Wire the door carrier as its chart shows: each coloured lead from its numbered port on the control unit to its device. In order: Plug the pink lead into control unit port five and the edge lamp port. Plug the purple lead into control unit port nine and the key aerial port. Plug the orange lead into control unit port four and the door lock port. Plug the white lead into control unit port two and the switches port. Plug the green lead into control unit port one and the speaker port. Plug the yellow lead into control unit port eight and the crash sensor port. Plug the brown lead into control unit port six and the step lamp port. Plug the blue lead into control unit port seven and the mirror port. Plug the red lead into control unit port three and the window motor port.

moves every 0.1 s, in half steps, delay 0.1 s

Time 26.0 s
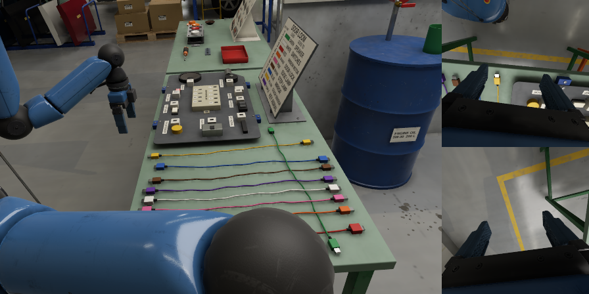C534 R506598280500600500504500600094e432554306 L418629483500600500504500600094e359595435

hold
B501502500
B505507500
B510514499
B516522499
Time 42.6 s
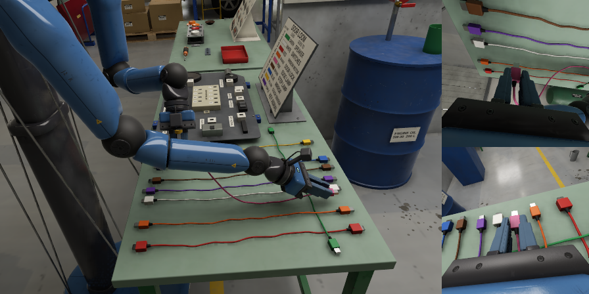C534 R568644410586552502498508400018e442590401 L469628429504584445600497503018e410595513

R510486486531528522500 L542500500514504488500
R510486486530530525500 L543496499514506488500
R506486488530532525500 L542494500515506490500
R502488489530534525500 L542492500516504488500
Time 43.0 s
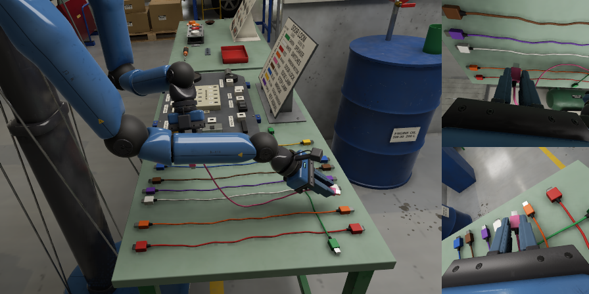C534 R570641407576566498473528408018e447588402 L479628429509588454599488498018e417596507

R497488490529534526500 L543492502516504488500
R496486491529536526500 L543490502515504490500
R493482493526536526500 L541488503515502490500
R491478494523536525500 L542484504515502490500
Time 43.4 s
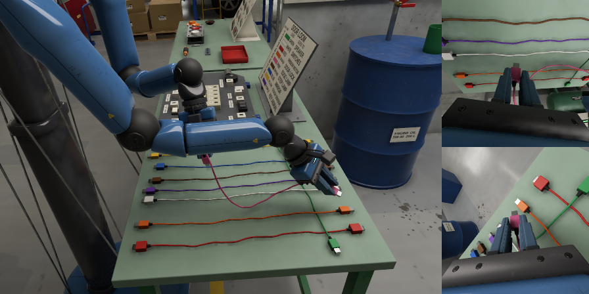C534 R569639405562578496447538424018e453585402 L487626429515592463598482493018e422595502

R487472495523538525500 L542482504516504491500
R482468496523540525500 L542482504516502491500
R480464497521540527500 L540478504516502491500
R477462499519540526500 L540476504516502491500
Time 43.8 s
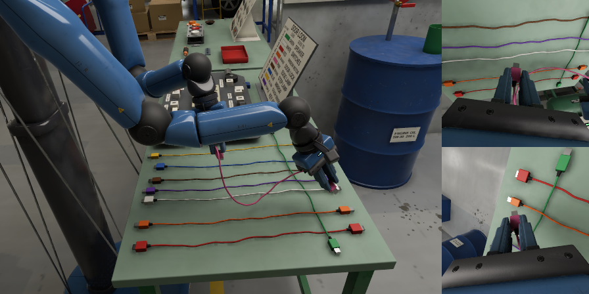C534 R566632404542591496418536455018e462580402 L498622430521595475596475488018e431594494

R473458500517540527500 L540474504516500491500
R473454500515540528500 L539472507517500493500
R470448499512542528500 L539470507517500493500
R466446500511542529500 L539468507515500494500
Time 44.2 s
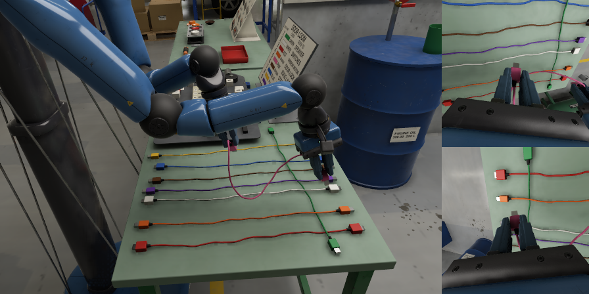C534 R561623404524597497404523483018e467577401 L506617431526595486595472485018e436592489

R463442499508542529500 L536466506515498494500
R466442500507538527500 L532466507515498494500
R478462501504524517500 L518480504
R493488500500508507500 L506492501
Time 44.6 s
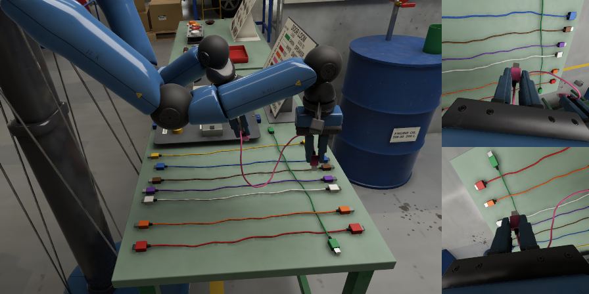C534 R553611404503600500401503515018e473571401 L514610433530595497594470482018e443589483

hold
R498500501
L498500501
hold
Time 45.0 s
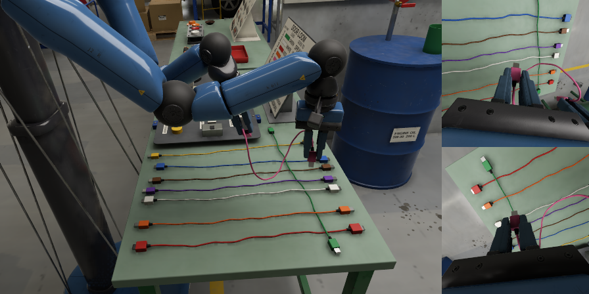C534 R552609404500600500402500519018e475570401 L515609433531595498593469482018e444588482

hold
hold
B500501500
B498504501
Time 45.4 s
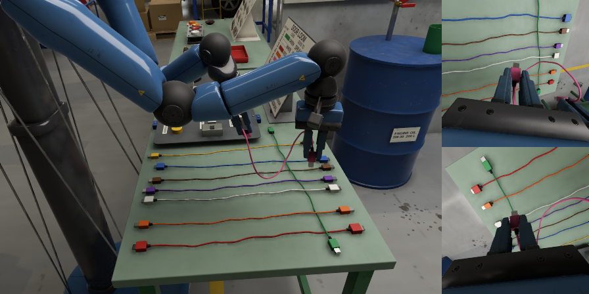C534 R552610404500600500402500519018e475570401 L515609433531595498593469482018e444588482

B495508502
B493513504
B491518505
B488523506
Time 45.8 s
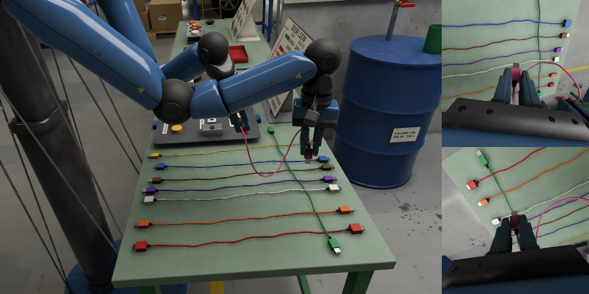C534 R551610409500600500402500518018e473570405 L513609438531595499594470482018e442588486

B486527508
B484530509
B482533509
B481537510
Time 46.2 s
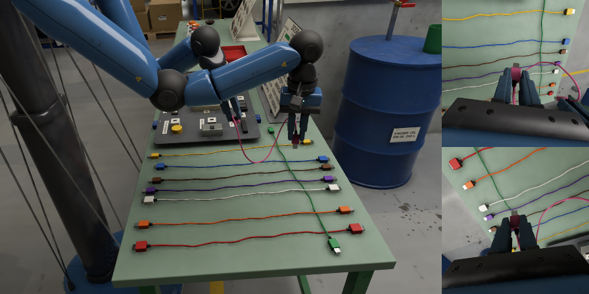C534 R546610426500600500401500515018e469570419 L507609454531595499594470485018e436588499

B479540511
B477543512
B476545513
B475547514
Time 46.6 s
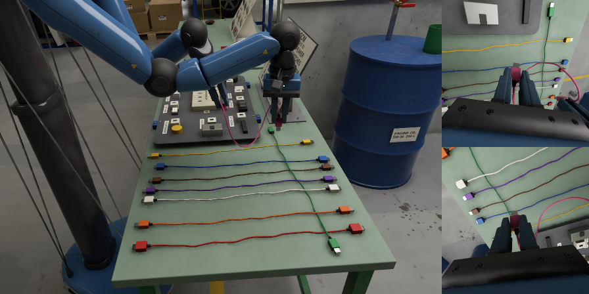C534 R536610454500600500401500511018e459570445 L497609480531595500595470489018e423588524

B474548514
B474549514
B474550514
B474550514
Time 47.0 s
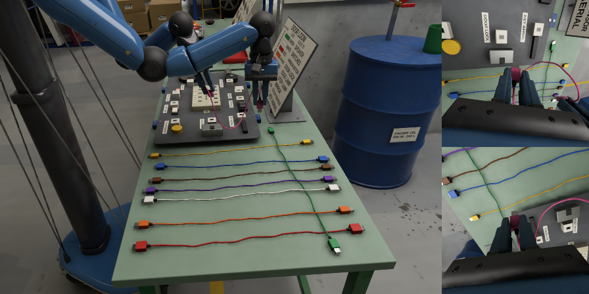C534 R527610479500600500400500507018e452570464 L487609504531595502595469492018e412588542

B474549514
B474549514
B474548513
B475546513
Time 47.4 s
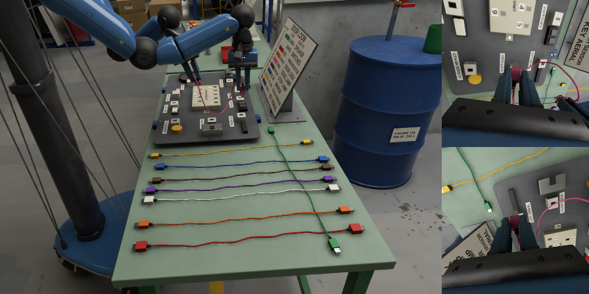C534 R514610511500600499400500503018e438570495 L472609534531595503595469497018e394588571

B477544513
B478542512
B480539511
L502500499 B481535510
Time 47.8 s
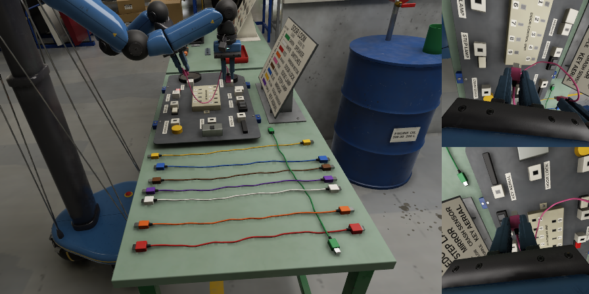C534 R503609532500600499400500499018e429570512 L461609553531595504595469500018e384588586

B483532509
B485528508
L500500497502500499500 B488524507
B489520506
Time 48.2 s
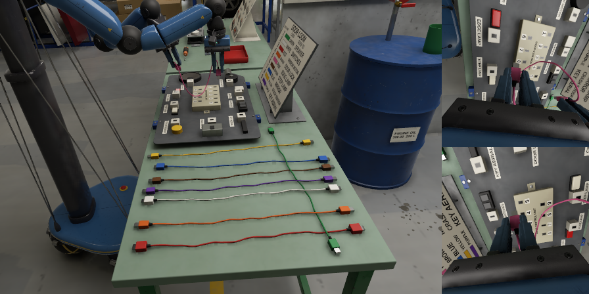C534 R495609549500600499400500497018e421570528 L452609569531595505595469503018e373588600

B492516504
L500500497 B494511503
B497507502
hold
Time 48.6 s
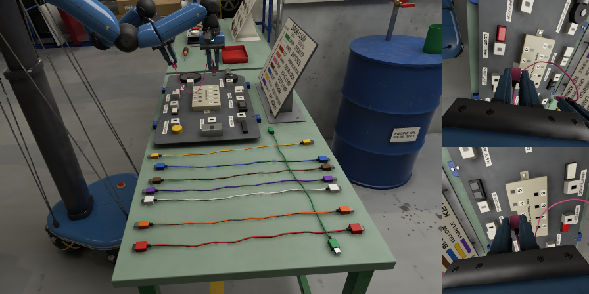C534 R490609557500600499400500495018e416570536 L447609577531595506595469504018e367589608

hold
R502518486515498504500 L499524506486504512500
R500536476530496508500 L495546513470510524500
R499538474536498506500 L493548517463510524500
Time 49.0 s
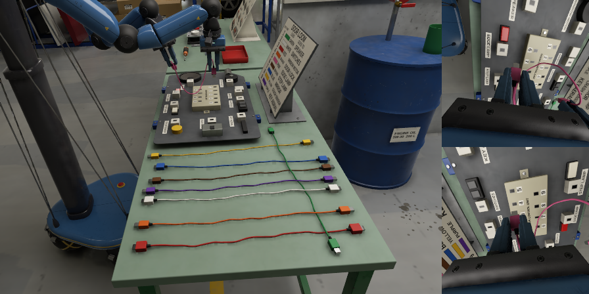C534 R491612555498600507400498494018e416571535 L447613577525597498597475504018e367589609

R501530477537498503500 L490536517461508521500
R500524476536500502500 L489526515459506519500
R500518476536502502500 L489518513458502517500
R500514476536504499500 L491510511458500513500
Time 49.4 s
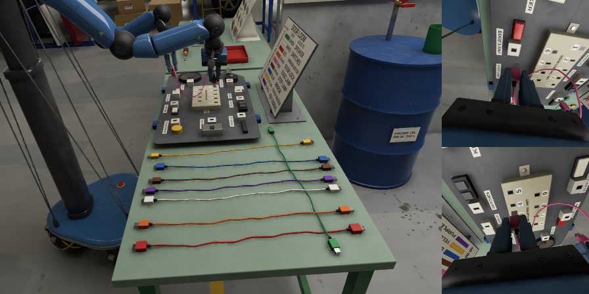C534 R491619550495594534400497493018e415573525 L445620581508594467600492503018e367590617

R503514476532506497500 L495506511460500509500
R502528486523504498500 L499520506470500506500
R503540498513502498500 L503536498483500504500
R504548502506502498500 L507546493
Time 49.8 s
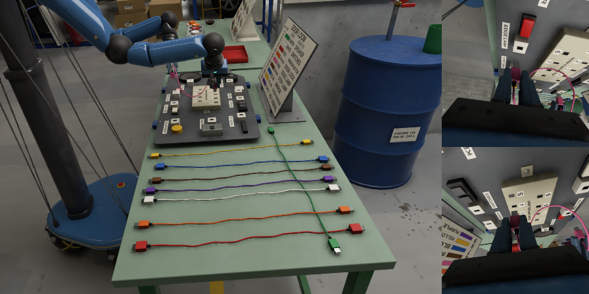C534 R491624546497584553400499495018e413575517 L445624582502583444600500504018e365591622

R503550505 L510548490
R502538503 L507538493
R500524503 L504524495
R498512501 L500512497
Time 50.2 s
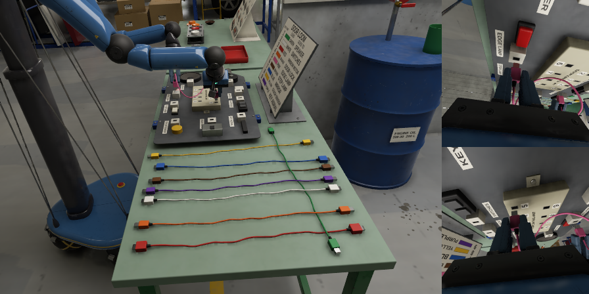C534 R492634547498584555400500496018e414574517 L446634581502582443600501504018e366591622

L499504498499500498500
L498500501
hold
R500500500
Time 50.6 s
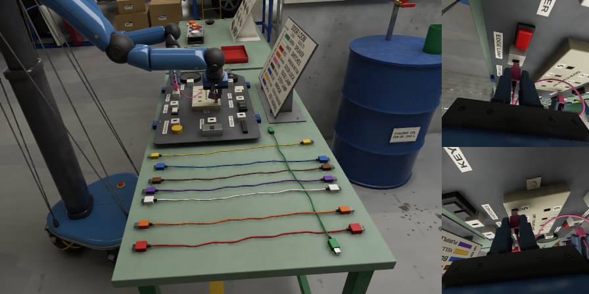C534 R492635547498584555400500496018e414574517 L446635580503582443600500504018e366591622

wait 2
R498500501 L498500501
R500502503 L497502502
R498506501 L498506501
R498508501 L500508500
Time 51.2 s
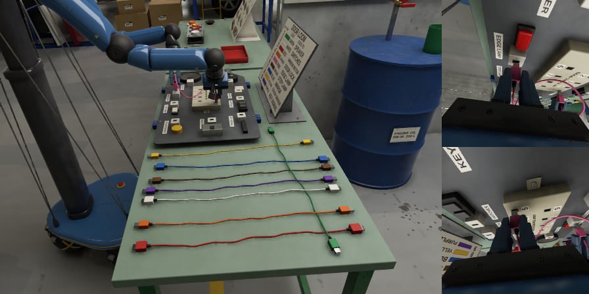C534 R492635547498584555400500496018e414574517 L446635581502582443600500504018e365591622

R500510500 L499508498
R500508500 L499510498
R500506500497500500500
R500506500
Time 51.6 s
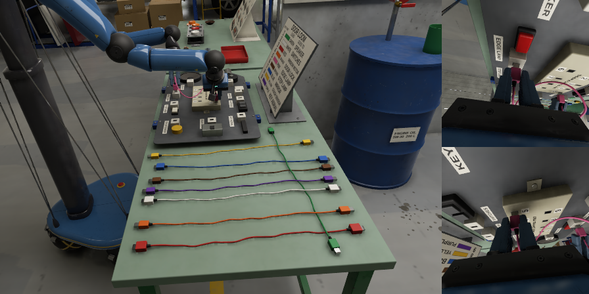C534 R492637547498583555400500496018e415574517 L446637581503582443600500504018e365591622

hold
L500504500
R500506497
R500512497 L500512500
R500520500 L500520500
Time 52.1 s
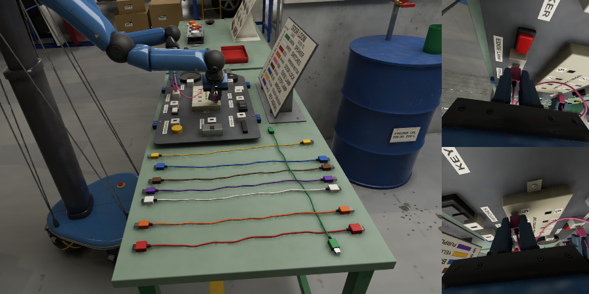C534 R492637547498584555400500496018e415574517 L446637581503582442600500504018e365591622

R502522499 L500522500
R500526497 L500526500
R502526499
R502518499
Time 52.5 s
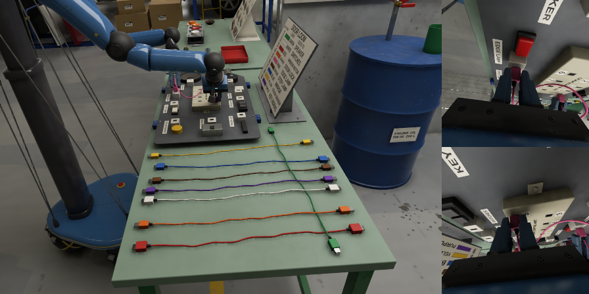C534 R492639547498583555400501496018e416573517 L446639581503581442600499504018e365591622

R502508499 L500506500
R502498499 L500496500
R502494499 L500494500502500503500
hold
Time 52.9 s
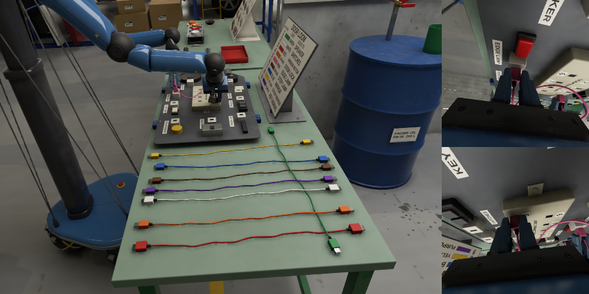C534 R492639547498584555400500496018e415574517 L446639581503582442600499504018e365591622

hold
L497498500
hold
hold
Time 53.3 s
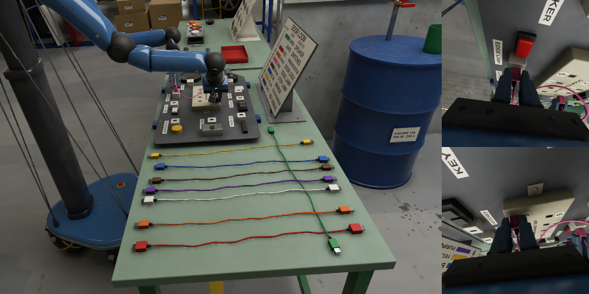C534 R492639547497584554400500496018e415574518 L446639580502582443600500504018e365591622

hold
L497498500500500500500
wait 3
R500494497502500499514 L497498500500500500514
hold
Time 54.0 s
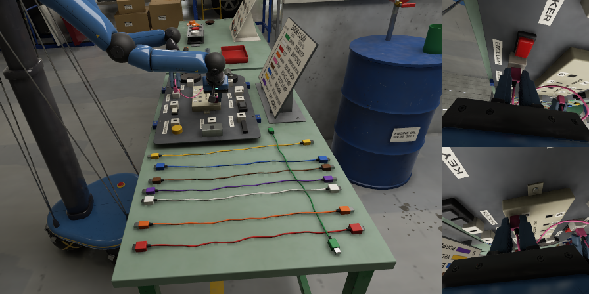C534 R492639547497584554400499495018e415574518 L446639580503582443600500505018e365591622

hold
hold
L500500500
hold
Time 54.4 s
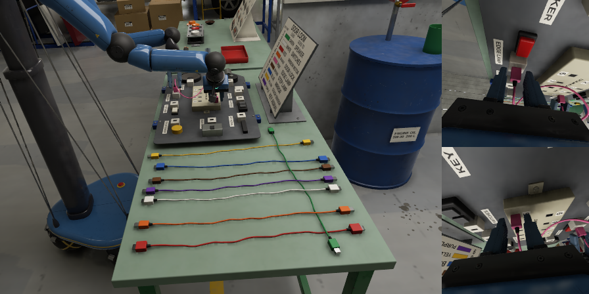C534 R492638547498584554400500496032e415573517 L446639580503582443600500504032e365591622

hold
R499486496497500500500 L500484507503500500500
R499462488494498502500 L500458517507502500500
R497450490487496502500 L502450516515502497500
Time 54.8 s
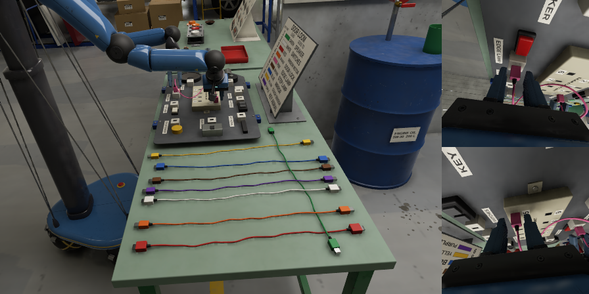C534 R492636546498585553400500495032e414574517 L446636581502583444600500504032e365591622

R496452498480496502500 L502460506527502496500
R497460510474494501500 L503468493535502495500
R499464520467494502500 L506470484542502490500
R500460524462496502500 L509464479544500483500
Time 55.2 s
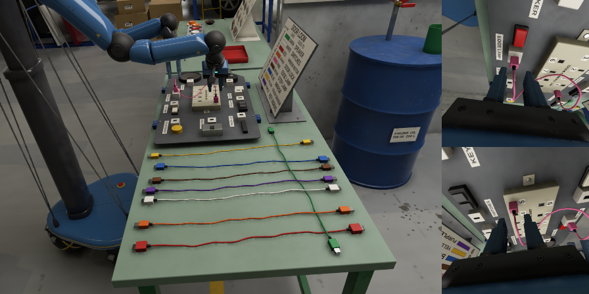C534 R492625547495594534400497492032e415573523 L447627581507594468600494502032e367590618

R499454526462500498500 L510452476544496479500
R498446528461504493500 L506438474541490475500
R495442528461506493500 L504428470538486471500
R497454520471506494500 L501444477527490476500
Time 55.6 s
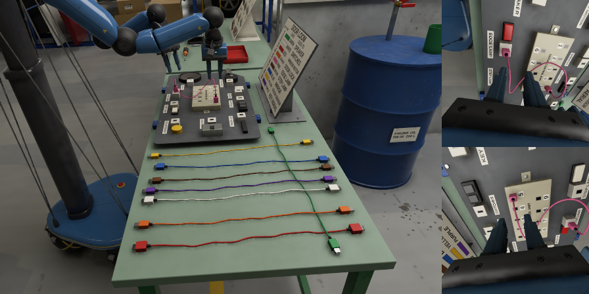C534 R492615553498600509400498494032e416572530 L449616576523597496597477503032e368589611

R499480508 L500474490
R501496502
hold
hold
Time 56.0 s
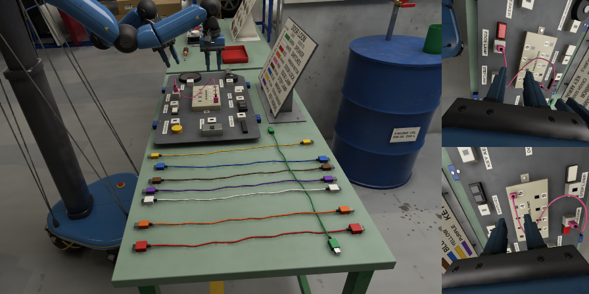C534 R491611554500600500400500496032e416571535 L449610574530595505595469504032e368588607

hold
R497500500
hold
hold
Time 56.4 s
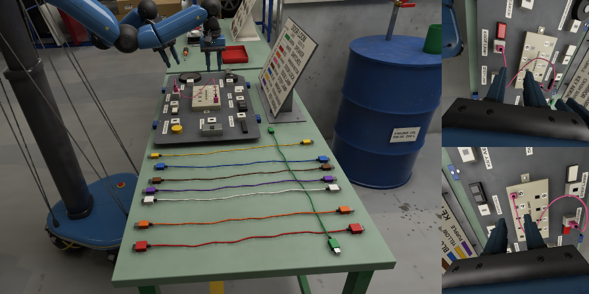C534 R491611554500600500400500496032e416571535 L449610574530595505595470503032e368588607

R500502500
R500502500 L500500500
hold
hold
